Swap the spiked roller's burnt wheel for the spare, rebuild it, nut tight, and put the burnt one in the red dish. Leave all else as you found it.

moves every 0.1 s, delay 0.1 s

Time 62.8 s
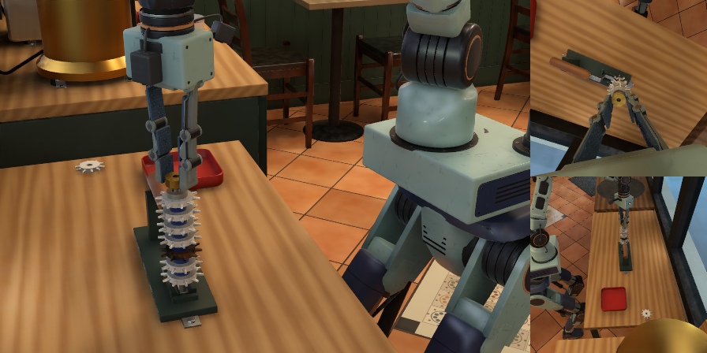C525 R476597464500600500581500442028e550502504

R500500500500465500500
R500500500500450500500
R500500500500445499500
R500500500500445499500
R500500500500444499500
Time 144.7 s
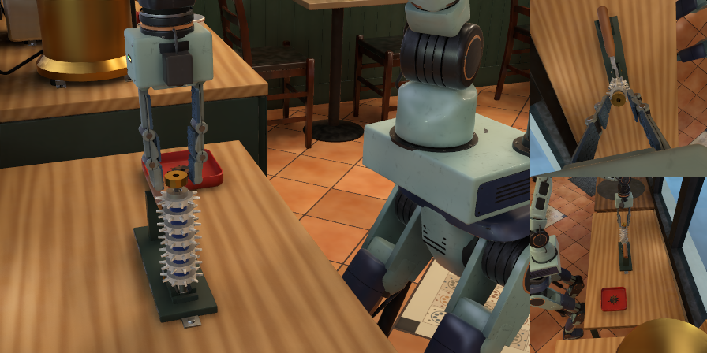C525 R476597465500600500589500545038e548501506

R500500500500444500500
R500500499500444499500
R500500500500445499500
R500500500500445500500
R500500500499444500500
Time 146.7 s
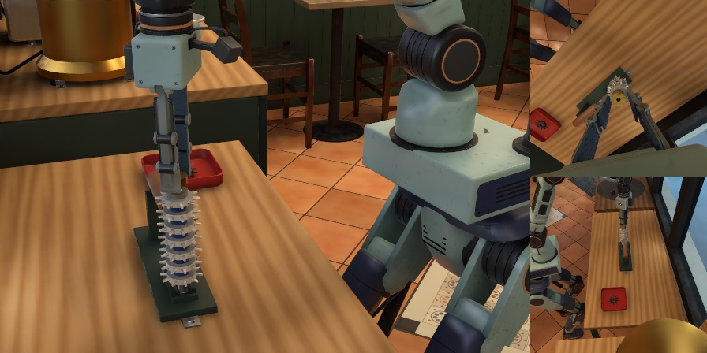C525 R476597465500600500495500400038e538501521

R500500499500483500500
hold
R500500500500503500500
R500500500500523500500
R500500500500544500500
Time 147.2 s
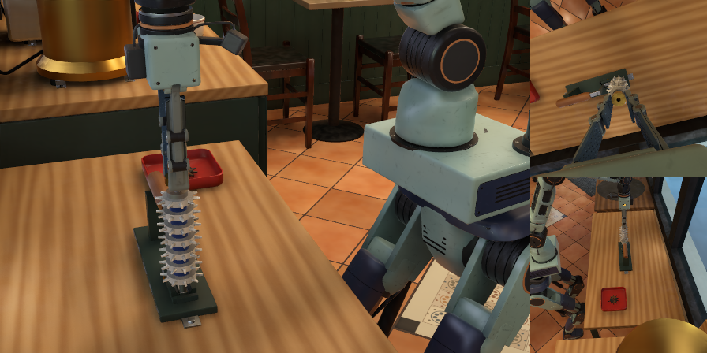C525 R476597465500600500526500404029e537501522

R500500500500554500500
R500500500500555500500
R500500500500555500500
R500500500500556500500
R500500500500556500500
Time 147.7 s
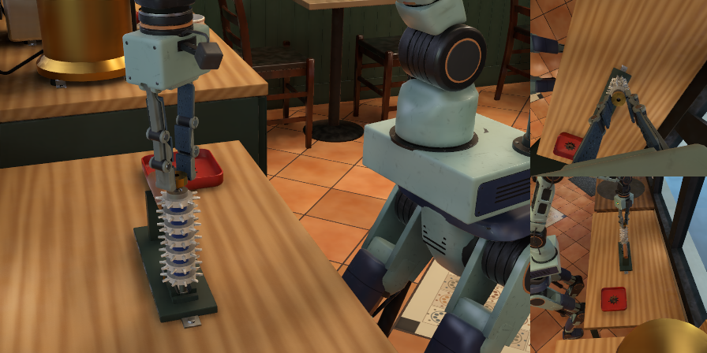C525 R476597465500600500437500422028e540500518

R500500500500555500500
R500500500501555500500
R500500500501556500500
R500500500500556500500
R500500500500555500500
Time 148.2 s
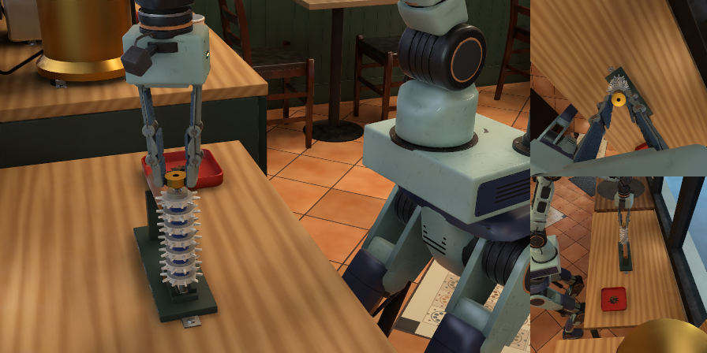C525 R476597464500600500401500516028e542500515

R500500500500555500500
R500500500500556501500
R500500500500555501500
R500500500500556500500
R500500500501556500500
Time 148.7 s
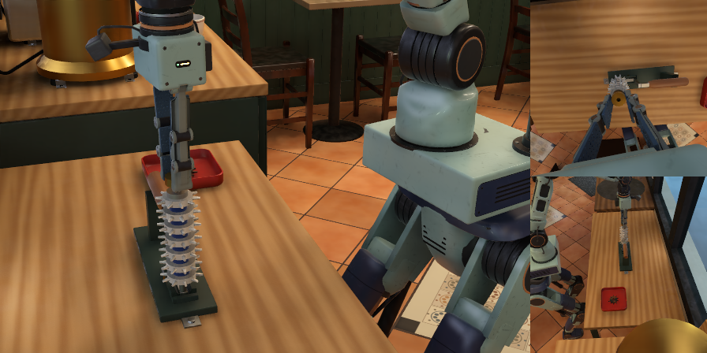C525 R476597464500600499464500593028e545500511

R500500500501555500500
R500500500500556500500
R500500500500556500500
R500500500501556500500
R500500500501555500500
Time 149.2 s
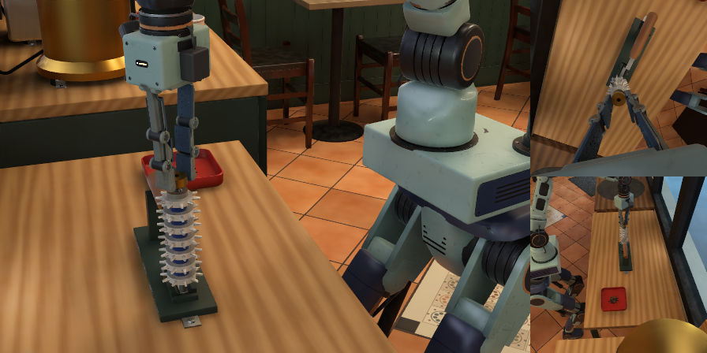C525 R476597464500600499563500578028e547501508

R500500500500556500500
R500500500500556501500
R500500500501556501500
R500500500500551500500
R500500501500532500500
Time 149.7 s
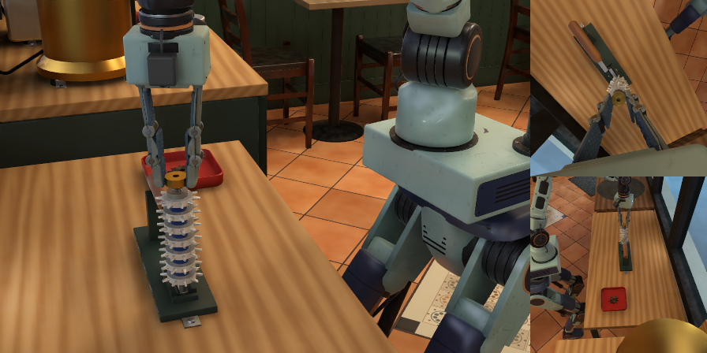C525 R476597464500600500599500485028e550502503

R500500500500512500500
hold
hold
R500500500500499500510
hold
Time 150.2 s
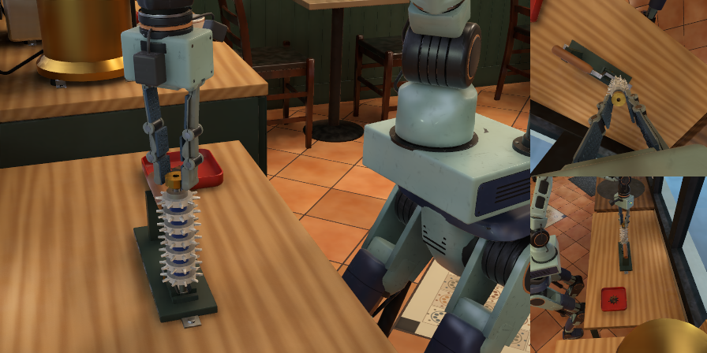C525 R476597464500600500590500457028e551502502

hold
hold
R500500501500497500500
R500500500500478500500
R500500500500457500500
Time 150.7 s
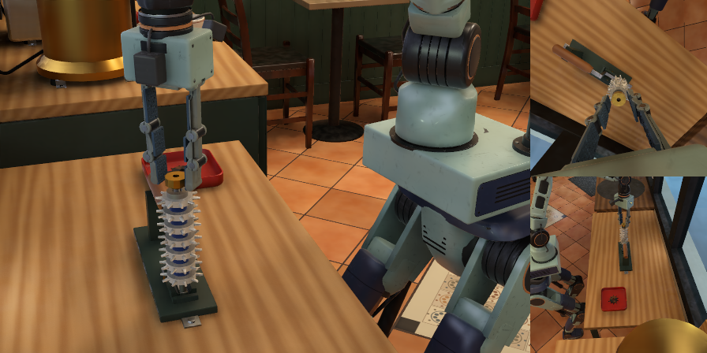C525 R476597464500600500591500459039e551502502

R500500500500447500500
R500500500500447500500
R500500500500446500500
R500500500500446500500
R500500500500445500500
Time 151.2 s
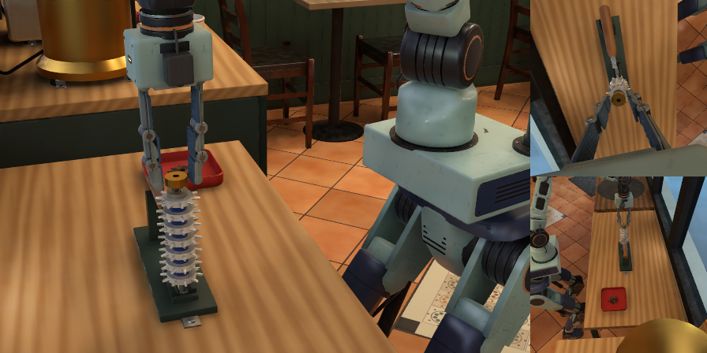C525 R476597464500600500588500547039e548501506

R500500500500445499500
R500500500500446499500
R500500500500446500500
R500499500500446500500
R500499500500446499500
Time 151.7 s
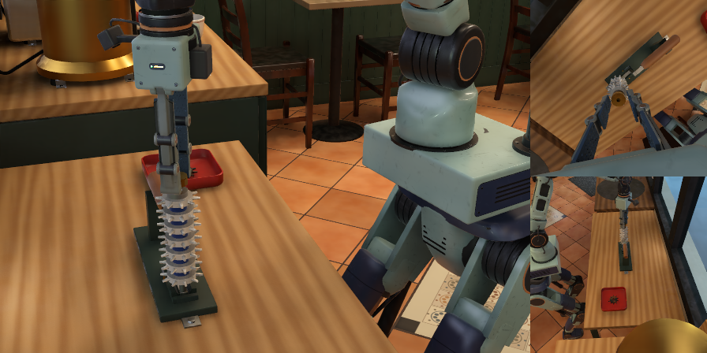C525 R476597465500600500505500600039e546500510

R500500499500447499500
R500501500500446500500e498500503
R500500500500446500500
R500500500500447500500
R500500500500446500500
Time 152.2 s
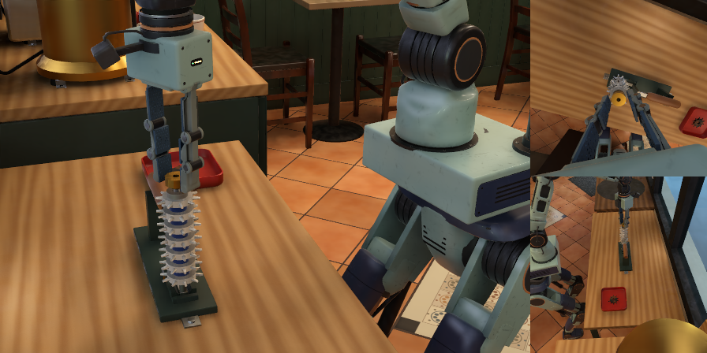C525 R476597464500600500418500557039e544500513

R500500500500446499500
R500500500500446499500
R500501500500446500500
R500500500500446500500
R500499500500446500500
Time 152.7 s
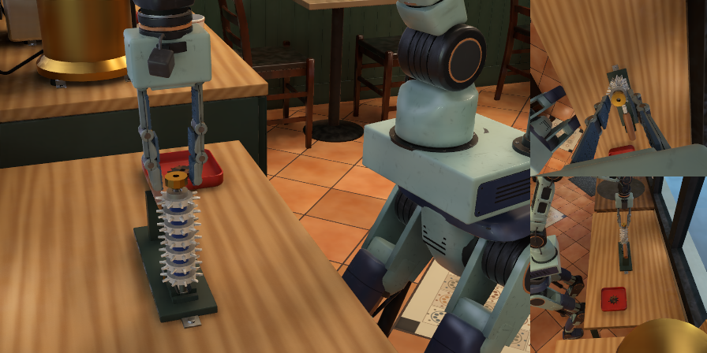C525 R476597464500600500408500460039e541501517

R500500500499445500500
R501500500499445500500
R500500500500446500500
R500500500500446500500
R499500500500446500500
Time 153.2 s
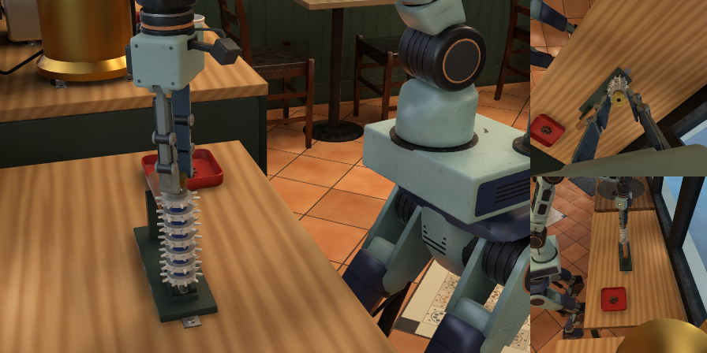C525 R476597465500600500486500401039e538501521

R500500500500450500462
R500500499500466500500
R500500500500483500500
R500500500500494500500
R500500500500502500500
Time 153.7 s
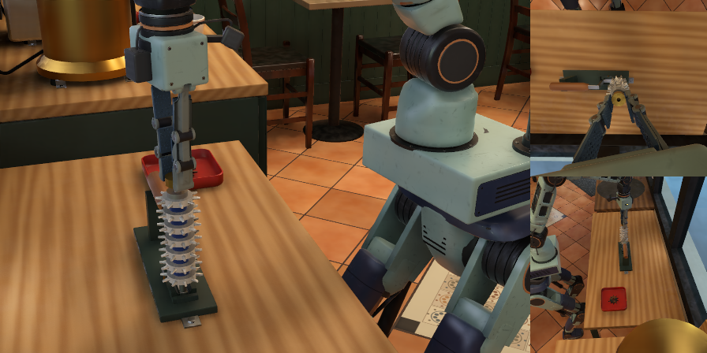C525 R476597465500600500556500417027e536501523

R500500500500523500500
R500500500500544500500
R500500500500553500500
R500500500500553500500
R500500500500553500500
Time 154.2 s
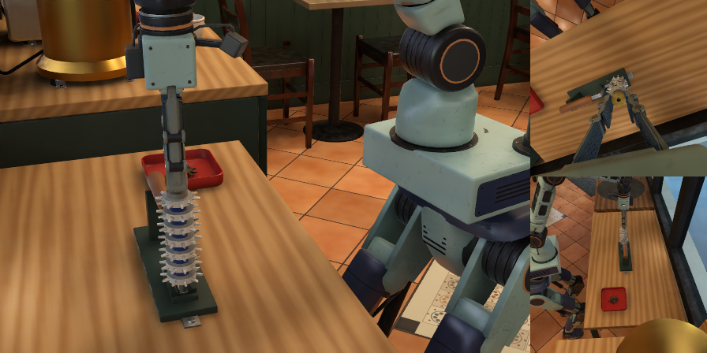C525 R476597465500600500506500400027e537501521

R500500500500554500500
R500500500500554500500
R500500500500555500500
R500500500500554500500
R500500500501554500500
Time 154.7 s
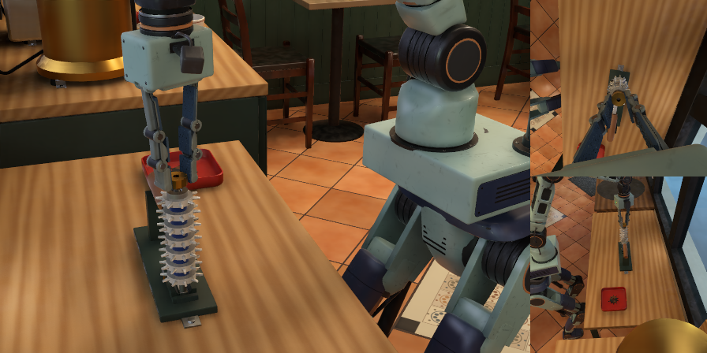C525 R476597465500600500419500442027e540501518

R500500500500554500500
R500500500500554500500
R500501500500554500500
R500501500500554500500
R500501500501554500500
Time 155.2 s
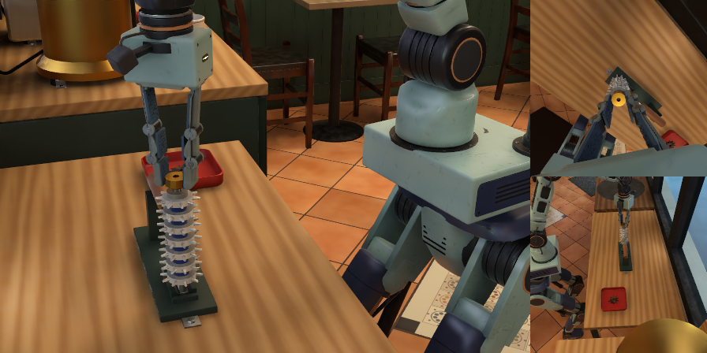C525 R476597464500600500408500538027e543500514

R500501500501554500500
R500501500500554500500
R500501500500554500500
R500501500501554500500
R500501500501555500500
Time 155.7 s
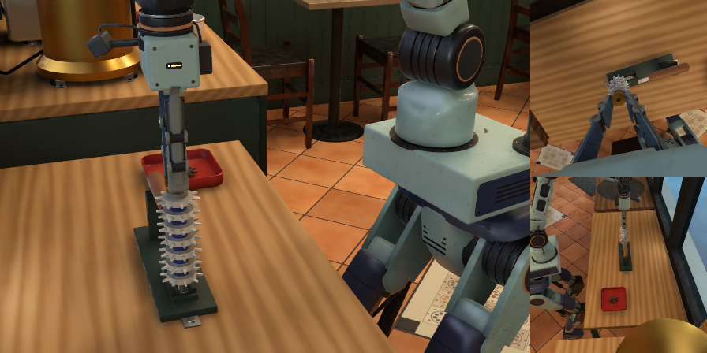C525 R476597464500600499484501599027e545501511

R500501500500554500500
R500501500501554500500e507502489
R500501500501554500500
R500501500501555501500
R500501500501554500500
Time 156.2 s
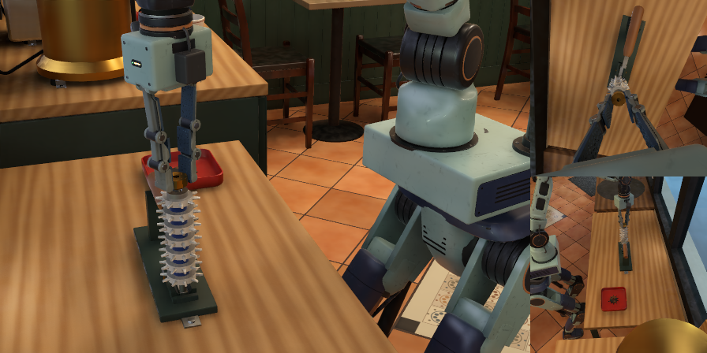C525 R476597464500600499576500565027e548501506

R500501500500554500500
R500500500501554501500
R500500500501550500500
R500500501500531500500
hold
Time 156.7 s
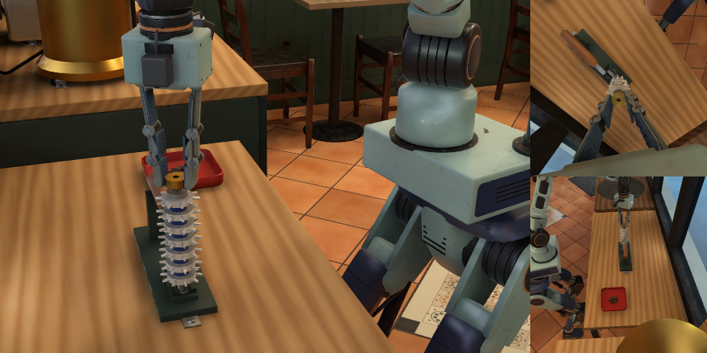C525 R476597464500600500596500471027e551502502

hold
R500500500500500500500
hold
R500500500500500500511
hold
hold
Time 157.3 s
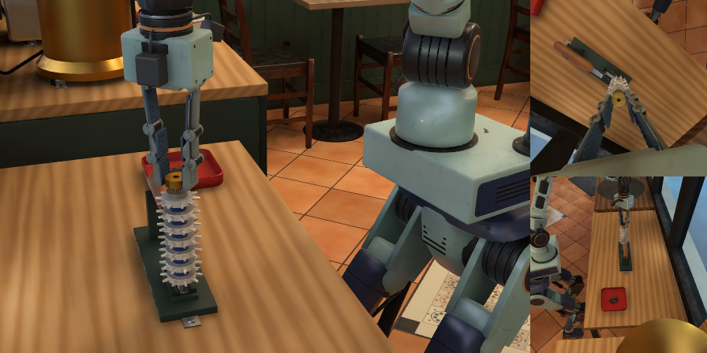C525 R476597464500600500593500462032e551502501

hold
R500500500500496500500
R500500500500477500500
R500500500500456500500
R500500500500446500500
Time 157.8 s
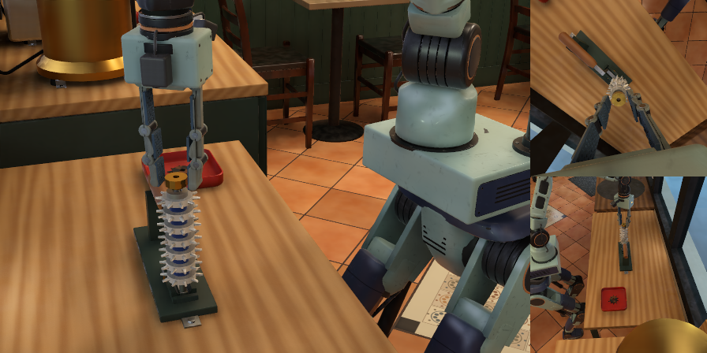C525 R476597464500600500599500485038e551502502

R500500500500445500500
R500500500500444500500
R500500500500445499500
R500500500500445499500
R500500500500444500500
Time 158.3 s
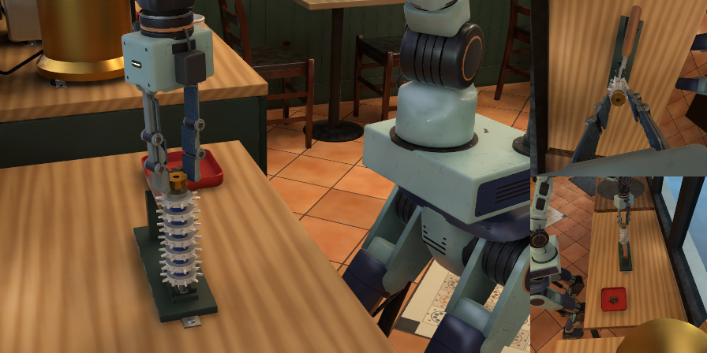C525 R476597464500600500563500578038e548501507

R500500500500445500500
R500500500500445499500
R500500500500444499500
R500500500500444500500
R500500500499444500500
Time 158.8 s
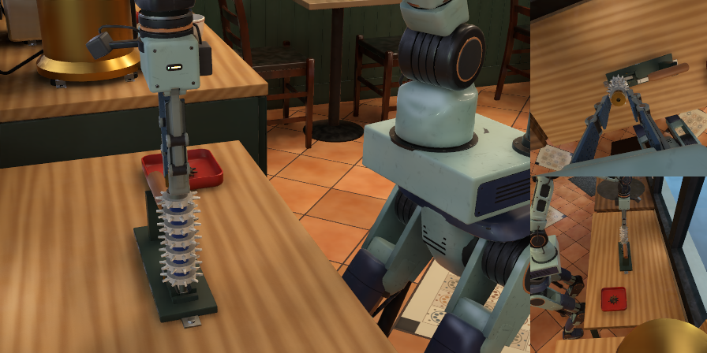C525 R476597464500600500464500593038e545501511

R500500500500445499500
R500500500500444499500
R500500500500445500500
R500500500500445500500
R500500500500444500500
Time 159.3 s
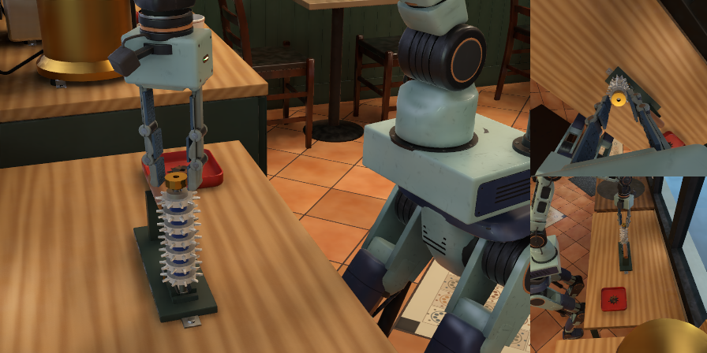C525 R476597465500600500401500515038e542501515

R500500500500445500500
R500500500500445500500
R500500500500445499500e497501504
R500500500500445499500
R500500499499445500500
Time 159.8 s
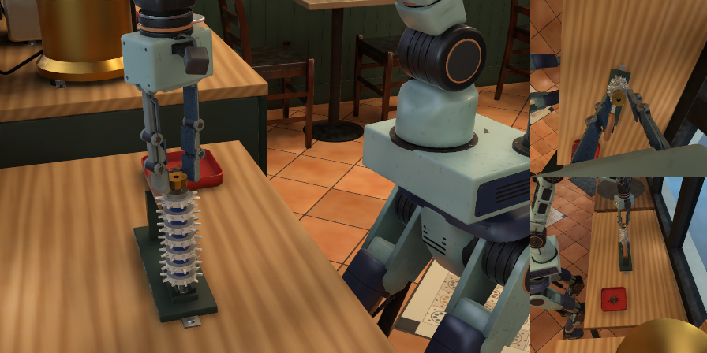C525 R476597465500600500437500422038e540501518

R500500500499444500500
R500500500500444500500
R500500500500448500462
R500500500500465500500
R500500500500483500500
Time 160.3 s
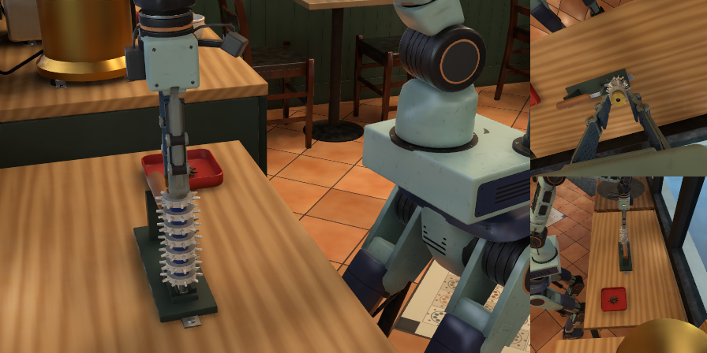C525 R476597464500600500530500405036e537501522

hold
R500500500500503500500
R500500500500523500500
R500500500500544500500
R500500500500554500500
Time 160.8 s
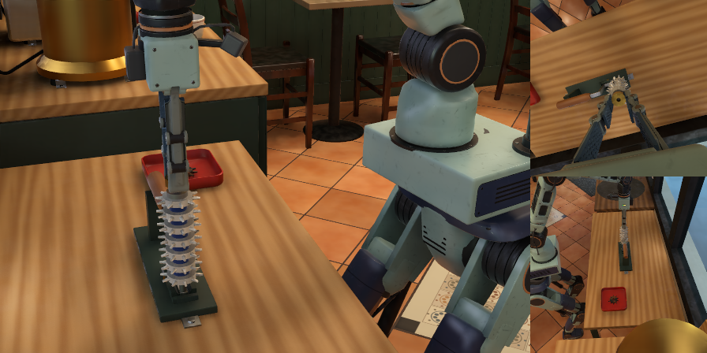C525 R476597465500600500516500401027e537501522

R500501500500556500500
R500501500500556500500
R500501500500555500500
R500501500500556500500
R500501500501556500500
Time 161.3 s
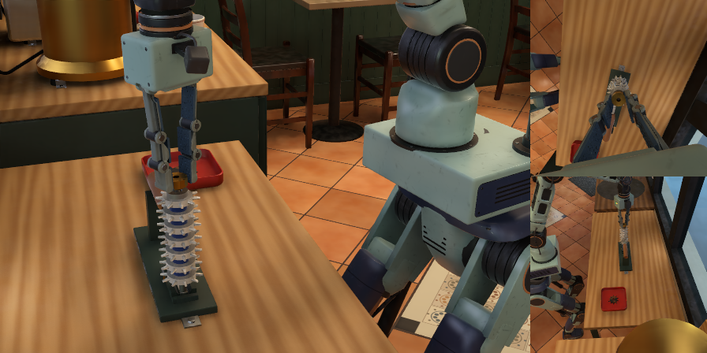C525 R476597465500600500423500436027e540501518

R500501500501556500500
R500501500500556500500
R500501500500556500500
R500501500501555500500
R500501500501555500500
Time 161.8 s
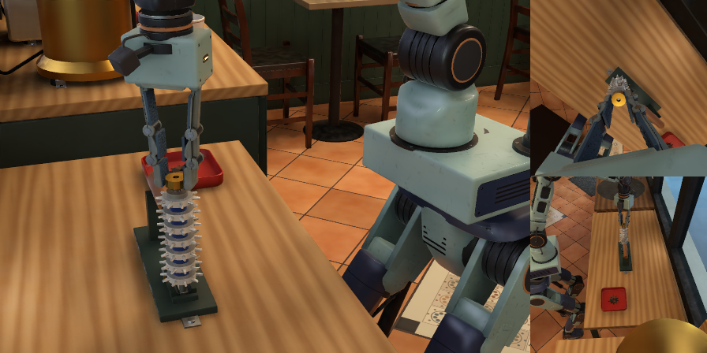C525 R476597464500600500406500535027e542501515

R500501500501555500500
R500501500501556500500
R500501500501556500500
R500501500501556500500
R500501500501555500500
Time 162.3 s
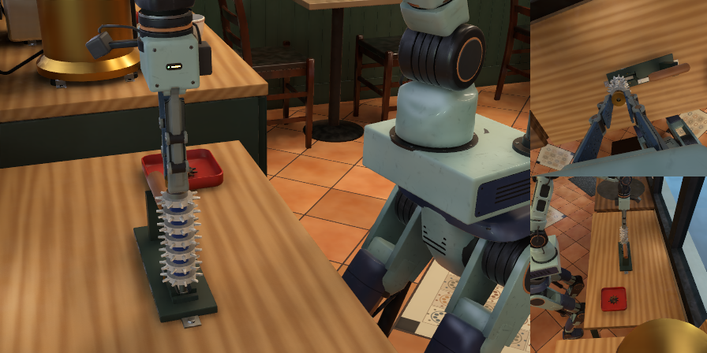C525 R476597464500600499483501599027e545501511

R500501500501556500500
R500501500501555500500
R500501500501555500500
R500501500501556500500
R500501500501556500500
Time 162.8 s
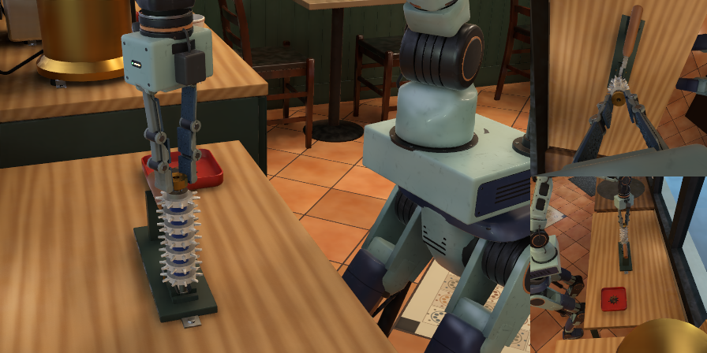C525 R476597464500600499577500564027e548501507

R500501500501555500500
R500501500501555500500
R500501500501552500500
R500501500500533500500
hold
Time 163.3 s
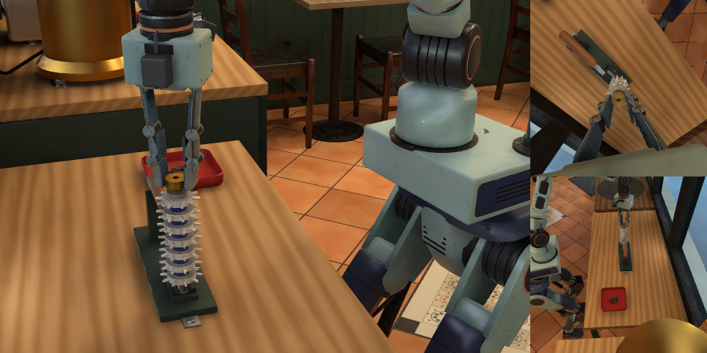C525 R476597464500600500596500472027e550502503

hold
hold
R500501500500500500511
hold
hold
hold
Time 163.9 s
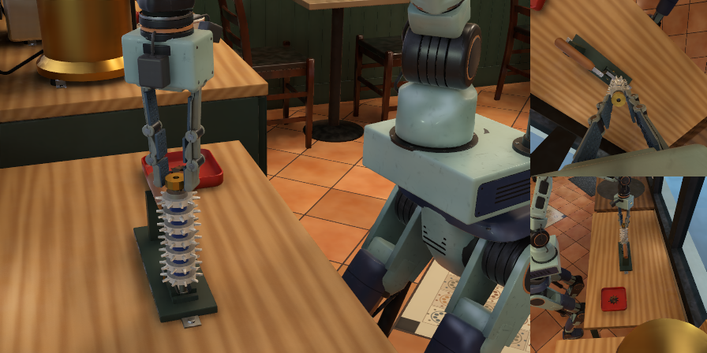C525 R476598464500600500594500467035e551502502

R500499500500487500500
R500499500500465500500
R499500500500450500500
R500500500500445500500
R500500500500445500500
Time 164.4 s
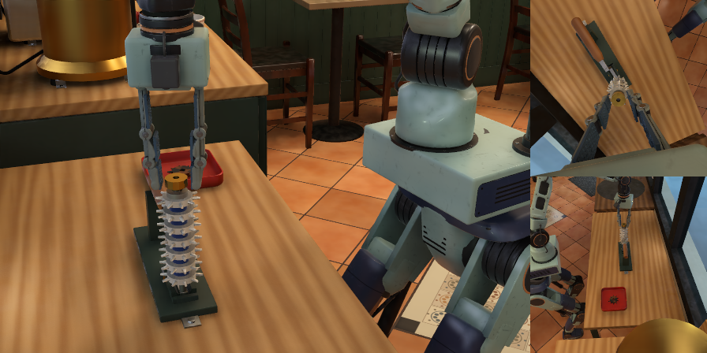C525 R476598464500600500599500511038e549502504

R500500500500444499500
R500500500500444499500
R500500500500444500500
R500500500500445500500e498499504
R500500500500445500500
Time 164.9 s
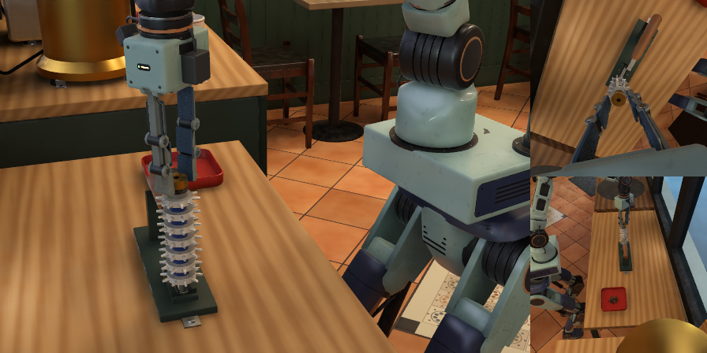C525 R476597464500600500540500592038e546501509

R500500500500445499500
R500500501500444499500
R500500500500444500500
R500500499500444500500
R500500500500445500500
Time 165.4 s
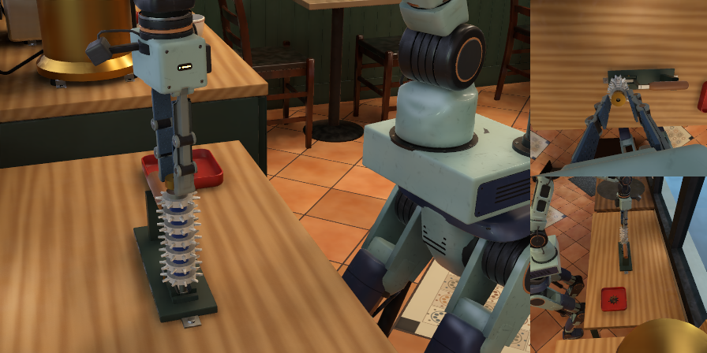C525 R476598464500600500440500580038e544501512

R500500500500445499500
R500500500500444500500
R500500500500444500500
R500500500500444500500
R500500500500445499500
